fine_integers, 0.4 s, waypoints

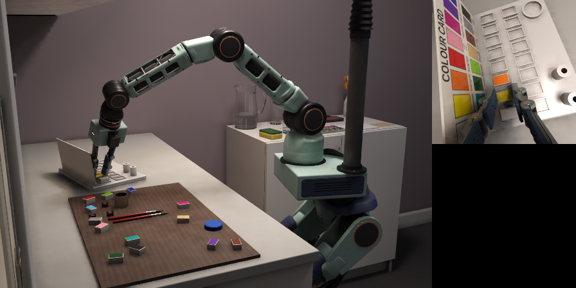R 693 -23 47, 25 -35 -90, -85 -52 -3, 29. Base. Camera 534 1446 482, -14 -96 -24, -99 15 -1
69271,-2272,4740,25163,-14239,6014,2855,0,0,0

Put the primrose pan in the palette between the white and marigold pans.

69279,-2266,4938,25162,-14246,6040,4355,20,-23,0
